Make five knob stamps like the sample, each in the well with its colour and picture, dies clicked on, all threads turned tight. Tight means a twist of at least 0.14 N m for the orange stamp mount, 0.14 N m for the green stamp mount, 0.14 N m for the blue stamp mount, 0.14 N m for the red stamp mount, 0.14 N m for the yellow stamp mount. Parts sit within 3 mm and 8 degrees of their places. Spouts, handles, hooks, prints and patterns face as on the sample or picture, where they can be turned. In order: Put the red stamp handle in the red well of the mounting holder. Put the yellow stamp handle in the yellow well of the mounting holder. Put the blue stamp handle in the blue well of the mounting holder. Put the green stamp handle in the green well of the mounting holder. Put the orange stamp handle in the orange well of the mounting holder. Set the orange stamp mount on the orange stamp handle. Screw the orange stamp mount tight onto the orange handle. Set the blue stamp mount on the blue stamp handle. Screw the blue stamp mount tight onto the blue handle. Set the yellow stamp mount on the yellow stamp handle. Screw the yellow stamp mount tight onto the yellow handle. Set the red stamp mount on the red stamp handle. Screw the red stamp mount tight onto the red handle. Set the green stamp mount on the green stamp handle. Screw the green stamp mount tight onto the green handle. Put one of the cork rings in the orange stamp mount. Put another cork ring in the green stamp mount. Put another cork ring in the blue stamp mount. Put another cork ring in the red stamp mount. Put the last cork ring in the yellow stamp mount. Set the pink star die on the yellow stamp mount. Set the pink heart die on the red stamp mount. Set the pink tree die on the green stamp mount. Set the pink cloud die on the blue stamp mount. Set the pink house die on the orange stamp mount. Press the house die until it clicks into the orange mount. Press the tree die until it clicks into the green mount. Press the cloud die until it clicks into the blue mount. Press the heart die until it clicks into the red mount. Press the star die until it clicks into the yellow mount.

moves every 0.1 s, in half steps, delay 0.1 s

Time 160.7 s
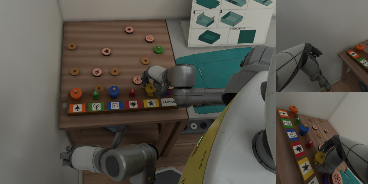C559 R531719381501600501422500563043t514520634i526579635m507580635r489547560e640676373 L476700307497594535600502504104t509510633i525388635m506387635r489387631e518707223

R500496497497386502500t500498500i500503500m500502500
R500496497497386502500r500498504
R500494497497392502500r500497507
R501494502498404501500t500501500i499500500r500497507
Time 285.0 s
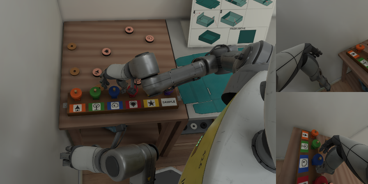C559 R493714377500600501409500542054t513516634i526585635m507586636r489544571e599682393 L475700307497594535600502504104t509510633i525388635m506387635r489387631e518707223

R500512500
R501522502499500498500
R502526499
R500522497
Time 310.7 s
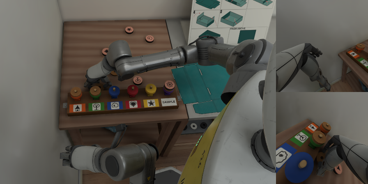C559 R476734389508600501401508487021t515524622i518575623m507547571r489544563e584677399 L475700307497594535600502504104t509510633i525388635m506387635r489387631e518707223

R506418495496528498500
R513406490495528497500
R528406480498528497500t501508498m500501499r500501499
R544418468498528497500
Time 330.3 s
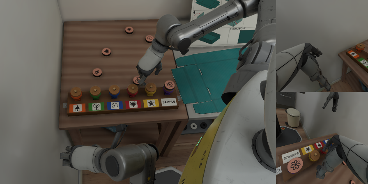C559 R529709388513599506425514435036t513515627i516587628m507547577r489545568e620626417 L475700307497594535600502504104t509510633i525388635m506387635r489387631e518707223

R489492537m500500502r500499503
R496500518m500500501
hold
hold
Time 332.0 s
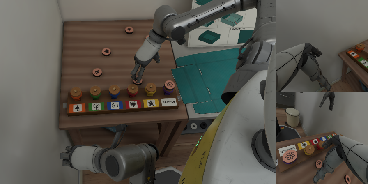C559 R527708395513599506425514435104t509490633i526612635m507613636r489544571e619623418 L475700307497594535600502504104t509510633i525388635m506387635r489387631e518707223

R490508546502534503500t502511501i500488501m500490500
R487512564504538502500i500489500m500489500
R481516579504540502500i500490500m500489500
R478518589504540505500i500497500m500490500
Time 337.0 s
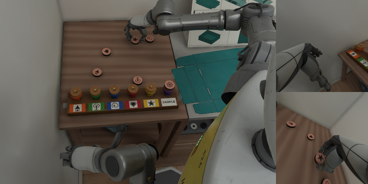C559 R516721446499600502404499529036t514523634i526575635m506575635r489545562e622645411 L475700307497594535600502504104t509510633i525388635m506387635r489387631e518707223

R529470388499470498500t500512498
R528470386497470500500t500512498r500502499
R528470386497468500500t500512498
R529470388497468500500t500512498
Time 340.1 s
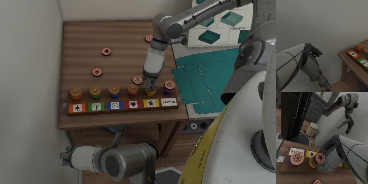C559 R531708381499600500469500405036t514523634i526575635m507576635r489547560e613621421 L475700307497594535600502504104t509510633i525388635m506387635r489387631e518707223

R500520497t498512498
R500518497t498512498
R500516497502500499500t498512498
R500512497t498512498
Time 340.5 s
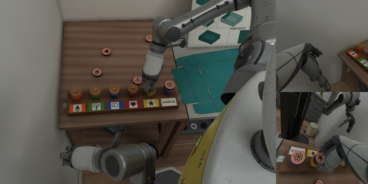C559 R531712381500600500468500405036t514523634i526575635m507575635r489547560e613624420 L475700307497594535600502504104t509510633i525388635m506387635r489387631e518707223

R500506497t498512498
Rt498512498
Rt498512498
Rt498513498
Rt499508498i499496499m500497499
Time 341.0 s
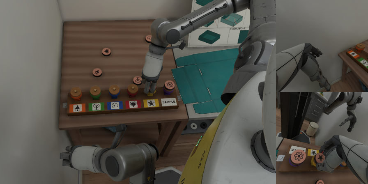C559 R531713381501600500468501405039t514521634i526576636m507576635r489547560e613625420 L475700307497594535600502504104t509510633i525388635m506387635r489387631e518707223

Rt500501500i500499500m500499500
Rt500499500i500501500m500501500
hold
Rt500499500i500501500m500501500
Ri500501500m500501500
Rt499496500i500504500m500504500
Rt499493500i500509500m500508500r500498504
Rt499491500i500511500m500511500r500499505
Rt499491500i500512500m500511500r500499506
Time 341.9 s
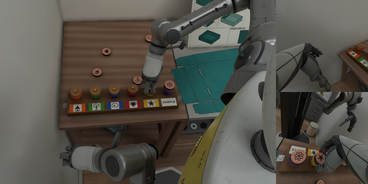C559 R531713381501600500468501405051t513516634i526583636m507583635r489546562e613625420 L475700307497594535600502504104t509510633i525388635m506387635r489387631e518707223

Rt499495500r500499506
Ri500504500m500504500r500499505
Rr500498504
Rr500499502
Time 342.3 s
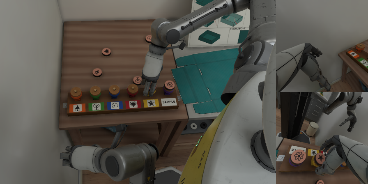C559 R531713381501600500468501405067t512509634i526592636m507592635r489544570e613625420 L475700307497594535600502504104t509510633i525388635m506387635r489387631e518707223

hold
R502496499
hold
R500496497
R500496497
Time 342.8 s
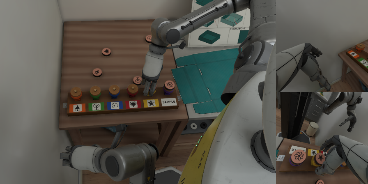C559 R531713381501600500468501405067t512509634i526592636m507592635r489543571e613625420 L475700307497594535600502504104t509510633i525388635m506387635r489387631e518707223

R500494497
R500488497
R500480497
R495478504500506500500
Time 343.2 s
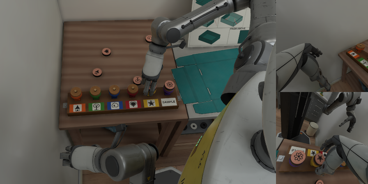C559 R531712381501600500468501405067t512509634i526592636m507592635r489543571e613624420 L475700307497594535600502504104t509510633i525388635m506387635r489387631e518707223

R484484518500518500500
R469492535500530500500
R456504550500536500500
R447512559501538502500
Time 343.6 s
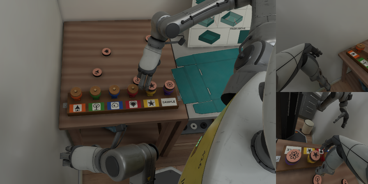C559 R525710388501600500451500413067t512509634i526592636m507592635r489543571e613622421 L475700307497594535600502504104t509510633i525388635m506387635r489387631e518707223

R444516565501538502500
R443518563501536502500
R443518563501536502500
R444518562501538502500
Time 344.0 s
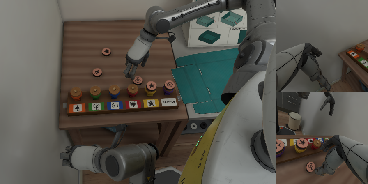C559 R514714402501600499430500428067t512509634i526592636m507592635r489543571e609629421 L475700307497594535600502504104t509510633i525388635m506387635r489387631e518707223

R444518565501538502500
R444520565503538500500
R443520563503536500500
R444520562504536502500
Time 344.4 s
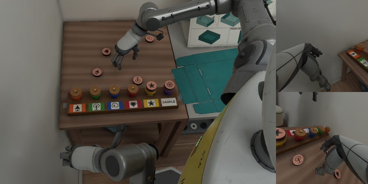C559 R504718414501600499415500447067t512509634i526592636m507592635r489543571e605634421 L475700307497594535600502504104t509510633i525388635m506387635r489387631e518707223

R444518562504538502500e462530497
R443518563502538503500
R443520563501536502500
R446524561503536500500
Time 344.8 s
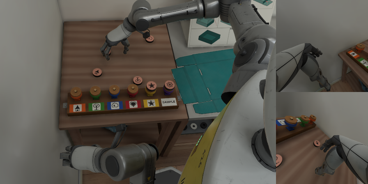C559 R492722427500600499404500471067t512509634i526593636m507592635r489543571e597640420 L475700307497594535600502504104t509510633i525388635m506387635r489387631e518707223

R451522557503538500500
R459520548504538502500
R470518534504538502500
R479514519504532502500
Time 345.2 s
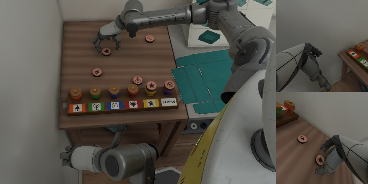C559 R482727440500600499400500500067t512509634i526593636m507592635r489543571e587650418 L475700307497594535600502504104t509510633i525388635m506387635r489387631e518707223

R491508507
hold
hold
hold
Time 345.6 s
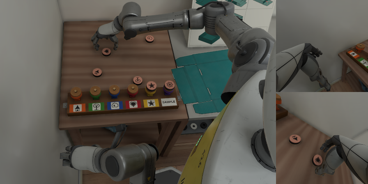C559 R480729441500600500400500508067t512509634i526593636m507592635r489543571e586653416 L475700307497594535600502504104t509510633i525388635m506387635r489387631e519707223

R502512496t500501500i500498500m500497500
R502526496501502502500t501505500i500494500m500494500
R503532498t501508500i500491500m500491500
R502524499t502510500i500490500m500489500
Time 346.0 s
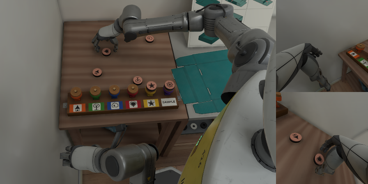C559 R481732441499600500400499509060t512512634i526589636m507588635r489543571e586655416 L475700307497594535600502504104t509510633i525388635m506387635r489387631e519707223

R500512497t502510500i500490500m500489500
Rt502510500i500494500m500495500
R500502497i500494500m500495500
Rt500504499i499497499
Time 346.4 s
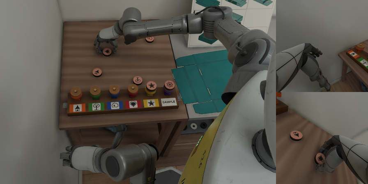C559 R481735441499600501400499509041t514520635i526578636m507577635r489543571e586656415 L475700307497594535600502504104t509510633i525388635m506387635r489387631e518707223

R500492497t501508498i499494499m500494499r500500498
R501478494498498501500t501514497i499493499m500493498r500500497
R509466480500484503500t501513498r500500497
R521460458501470502500t501513498i499493499m500493498r500500497
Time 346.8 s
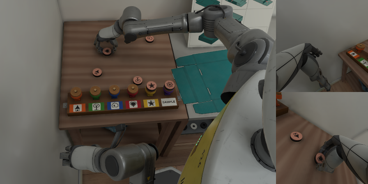C559 R481732439499600500400499504036t514522634i526575636m507575635r489544568e587654416 L475700307497594535600502504104t509510633i525388635m506387635r489387631e518707223

R533458436500462500500t501513498m500492498r500500497
R541454419500460500500t501513498r500500497
R546456413499460498500t501513498r500500497
R548460409499462498500t500513498r500501497
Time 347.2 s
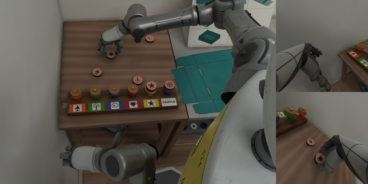C559 R489723425499600501403499477036t514522634i525574636m507574635r489544565e595644419 L475700307497594535600502504104t509510633i525388635m506387635r489387631e519707223

R548462409499462498500t500513498r500501497
R548462409499460498500t500514498
R548462409499460498500t500514498m499494498r500501498
R548462406499460498500t500514497i500494498
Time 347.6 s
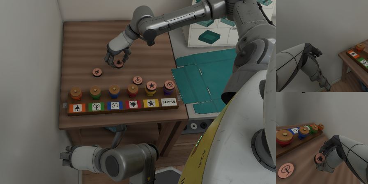C559 R498716407499600501412499452036t514522634i525574636m507574635r489545561e602636421 L475700307497594535600502504104t509510633i525388635m506387635r489387631e518707223

R548462406499460498500t500512498r499502499
R548464409498460497500t500511498i500495499m500495498
R544468414498460497500t500512498m500494498
R539474423499456498500t500513497i499494499
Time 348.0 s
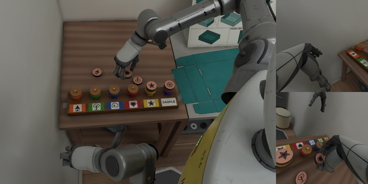C559 R507709389499600501429500430036t514522634i526574636m506574635r489547560e605630421 L475700307497594535600502504104t509510633i525388635m506387635r489387631e518707223

R524484453500432497500t500513498m500493498
R511492479500408497500t500513498
R507496479498416497500t500513498
R510498471496442498500t500513497
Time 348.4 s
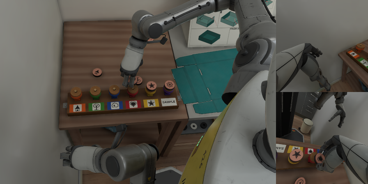C559 R511707382499600501475501403036t514522634i526574636m506574635r488547560e596630423 L475700307497594535600502504104t509510633i525388635m506387635r489387631e518707223

R511496476499472498500t500512498m500494498
Rt500511498
Rt500512498
Rt500513498m500493498
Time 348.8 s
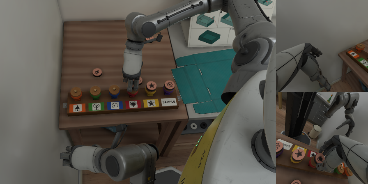C559 R512707379499600500487500401036t514522634i526574636m507574635r488547560e593632423 L475699307497594535600502504104t509510633i525388635m506387635r489387631e519707223

Rt500513497
Rt500513497
R502504496500498500500t500513497
R502514493500494500500t500513498
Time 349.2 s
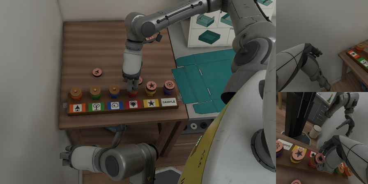C559 R512707379500600500487500401036t514522634i526574636m507574636r488547560e593632423 L475700307497594535600502504104t509510633i525388635m506387635r489387631e518707223

R501520494500492500500t499513498
R499520496t499513498
R500518497t499513497
R500516497t499513497
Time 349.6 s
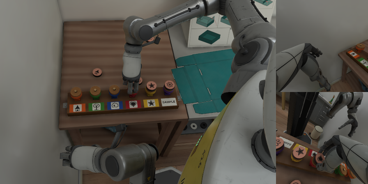C559 R512712379500600500491500400036t514522634i526574636m507574636r488547560e592635423 L475700307497594535600502504104t509510633i525388635m506387635r489387631e518707223

R500512497t499513497
Rt499513498
Rt499513498
Rt499513498
Rt499514498
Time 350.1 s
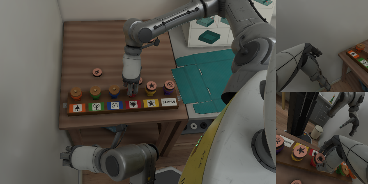C559 R512713379500600500491500400036t514522634i526574636m507574635r488547560e592636422 L475700307497594535600502504104t509510633i525388635m506387635r489387631e518707223

Rt500507499i500497499m500497499
Rt500500499i500499500m500499500
Rt500499500i500501500m500501500
R500498497
Rt500499500i500502500m500501500
Rm500501500
Rt499496500i500505500m500506500
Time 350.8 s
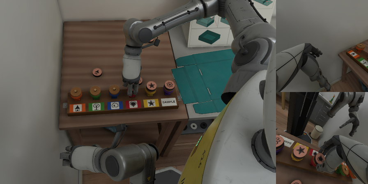C559 R512713379500600500490500400041t513519634i526576636m507576636r488547560e591636422 L475700307497594535600502504104t509510633i525388635m506387635r489387631e518707223

Rt499494500i500510500m500511500r500498505
Rt499491500i499512500m500512500r501497507
Rt499491500i499512500m500511500r501497507
Rt499494500r500499506
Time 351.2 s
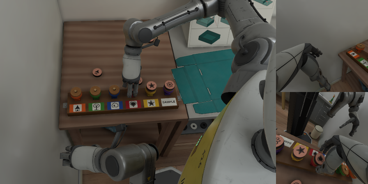C559 R512713379500600500490500400059t512512634i526587636m507587636r489544566e591636422 L475700307497594535600502504104t509510633i525388635m506387635r489387631e518707223

Rt500498500i500504500r500500504
Rt500501500
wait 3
R502496499
hold
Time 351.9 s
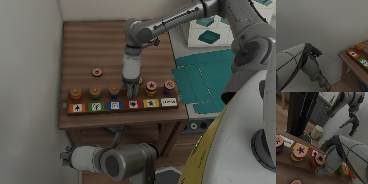C559 R512713379500600500490500400067t512509634i525592636m507592636r489544571e592636422 L475700307497594535600502504104t509510633i525388635m506387635r489387631e518707223

R500494497
R500492497
R500488497
R500480497
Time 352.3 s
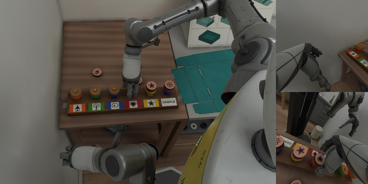C559 R512713379500600500491500400067t512509634i525592636m507592636r489544571e592636423 L475700307497594535600502504104t509510633i525388635m506387635r489387631e518707223

R505472509500492500500
R511470530500478500500
R517474558500466500500
R520484581502460499500
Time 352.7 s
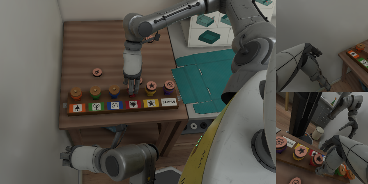C559 R513708382499600500497500400067t512509634i525592636m507592636r489544571e592632423 L475700307497594535600502504104t509510633i525388635m506387635r489387631e518707223

R520492574502444499500
R513498538502416499500e438508503
R506518521502410499500
R506550531503430498500
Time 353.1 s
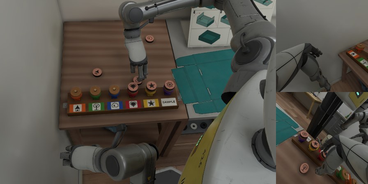C559 R517706395499600500538500408067t512509634i525592636m507592636r489544571e586631424 L475700307497594535600502504104t509510633i525388635m506387635r489387631e518707223

R510576535502450499500
R510588525502458499500
R506580511502460499500
R501562502503460500500
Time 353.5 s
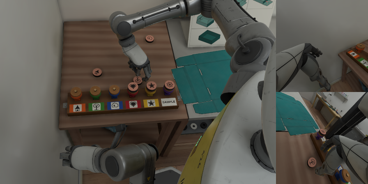C559 R518722401500600499575500433067t512509634i525592636m507592636r489544571e576642421 L475700307497594535600502504104t509510633i525388635m506387635r489387631e518707223

R500538497503468500500
hold
hold
hold
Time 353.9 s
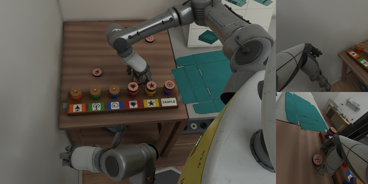C559 R518729402500600500585500448067t512509634i525592636m507592636r489544571e573645420 L475700307497594535600502504104t509510633i525388635m506387635r489387631e518707223

R502514499502500499500t501503500i500497500m500496500
R502528499500500497500t501507500i500494500m500493500
R500532497t502510500i500491500m500490500
R502526499t502511500i500490500m500489500
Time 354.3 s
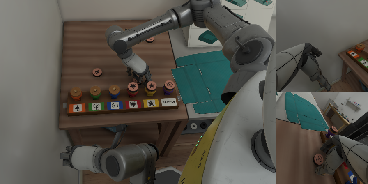C559 R518732402501600500585499448061t512512634i525590636m507589636r489544571e572647419 L475700307497594535600502504104t509510633i525388635m506387635r489387631e518707223

Rt502510500i500489500
Rt501508500i500494500m500494500
Rt500503500i500495500m500495500
Rt500500499i500498500m500499500
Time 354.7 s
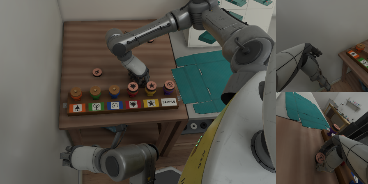C559 R518735402501600500585499448040t514522634i525578636m507578636r489544571e572648418 L475700307497594535600502504104t509510633i525388635m506387635r489387631e518707223

R500492497t500505499i500496499m500497499r500500499
R500478497t501511498i499495498m500496498r500500497
R499454498500510500500t501513498i499494499m500495498
R496432495500520500500t501512498r500500497
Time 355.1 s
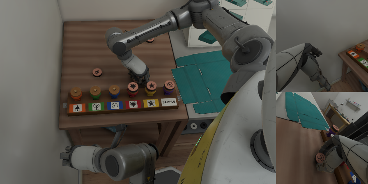C559 R518732402501600500585499447037t514523634i525576635m507576635r489544569e572647419 L475700307497594535600502504104t509510633i525388635m506387635r489387631e518707223

R486412488500526500500t501513498i500493499m500494499r500500497
R471402477500526500500t501512498r500500497
R449410464499526498500t501512498r500500497e471464508
R435428457499532498500t501512497r500501497
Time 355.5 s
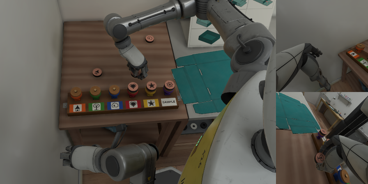C559 R514715399500600500574500433036t514523634i526575636m507576635r489544565e574640422 L475700307497594535600502504104t509510633i525388635m506387635r489387631e518707223

R452458469502562499500t501512497r500501497
R482484486500594500500t501512497r500501497
R502498499500612500500t501512498r500501498
R506498501501616502500t501512498
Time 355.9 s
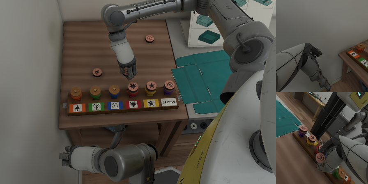C559 R506707394502600500533500406036t514523633i526575635m507576635r489545561e574636423 L475700307497594535600502504104t509510633i525388635m506387635r489387631e519707223

R503498498501618502500t501512498r500502499e602470503
R500498497501616502500t501512498
R502500499501610502500t501512498
R502500499502606503500t501512498
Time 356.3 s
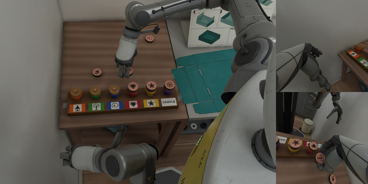C559 R506708394503600501445502417036t514523634i526575635m507576635r489547560e598629423 L475700307497594535600502504104t509510633i525388635m506387635r489387631e518707223

R502500496501602504500t501512498e581510480
R501498492501600504500t501512498e583574460
R502498493502602503500t501512498e577620442
R502498496504608502500t501512498
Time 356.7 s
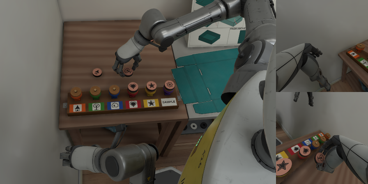C559 R506708394503600499404503474036t514523634i526575635m507576635r489547560e613639416 L475699307497594535600502504104t509510633i525388635m506387635r489387631e518707223

R484496490505600503500t501512498i498493498
R446490467504570502500t501513498
R414486446504540502500t501513498
R399488437503528500500t501513498i499494499
